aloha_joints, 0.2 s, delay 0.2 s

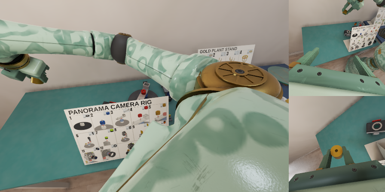R joints 86 17 -68 88 93 -125 -15, 590 -89 362, 52 -10 -85, -76 -50 -40, 33. L joints 69 67 -41 92 -92 99 -79, 490 311 424, 23 -72 -65, -96 -29 -2, 110. Torso joints 402. Base. Head -54 50. Camera 90 -62 634, 37 -52 -77, -81 -58 0
[1.196, 1.163, -0.714, 1.611, -1.610, 1.724, -1.378, 1.00, 1.496, 0.305, -1.179, 1.540, 1.626, -2.190, -0.269, 0.30, 0.402, 0.000, 0.000, 0.000, -0.948, 0.881]

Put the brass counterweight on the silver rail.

[1.196, 1.163, -0.713, 1.612, -1.609, 1.724, -1.377, 1.00, 1.461, 0.338, -1.086, 1.493, 1.739, -2.059, 0.044, 0.21, 0.402, 0.000, 0.000, 0.000, -0.948, 0.881]
